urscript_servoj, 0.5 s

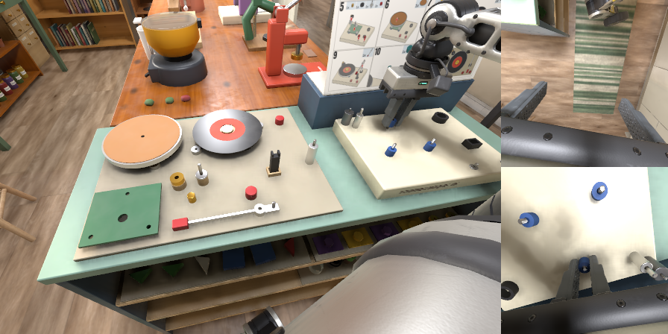R joints 89 99 -90 93 -90 89 -157, 308 -568 66, 0 0 -100, 48 88 0, 17. L joints 135 85 -105 125 111 -112 103, 290 350 209, -1 0 -100, -87 50 0, 110. Torso joints 325. Base. Head -32 48. Camera 107 -42 396, 57 -35 -74, -53 -85 0
servoj([1.5510, 1.7252, -1.5660, 1.6272, -1.5696, 1.5592, -2.7428]) # right
rq_move(216) # right
servoj([2.3509, 1.4915, -1.8369, 2.1799, 1.9357, -1.9519, 1.7984]) # left
rq_move(0) # left
set_torso([0.325])
set_base([0.000, 0.000, 0.0000])
set_head([-0.5580, 0.8360])

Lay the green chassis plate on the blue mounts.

servoj([1.5300, 1.7231, -1.5874, 1.6253, -1.5685, 1.5169, -2.7428]) # right
rq_move(182) # right
set_base([0.000, 0.000, 0.0002])
set_head([-0.5551, 0.8363])
